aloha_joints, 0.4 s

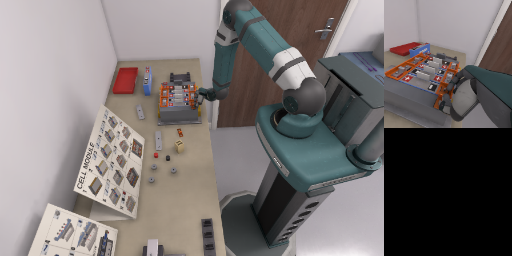R joints 71 61 117 -44 44, 259 -486 100, 49 -13 -86, -27 -96 0, 4, tips 18 33 106, 18 60 108, 6 43 74. Torso joints 845. Base. Camera 495 425 936, -16 -65 -74, -97 25 -1
[1.248, 1.071, 2.038, -0.776, 0.774, 0.04, 0.018, 0.033, 0.106, 0.018, 0.060, 0.108, 0.006, 0.043, 0.074, 0.845, 0.000, 0.000, 0.000]

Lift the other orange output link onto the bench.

[1.241, 1.104, 2.008, -0.779, 0.771, 0.04, 0.018, 0.033, 0.107, 0.018, 0.061, 0.108, 0.006, 0.043, 0.074, 0.845, 0.000, 0.000, 0.000]
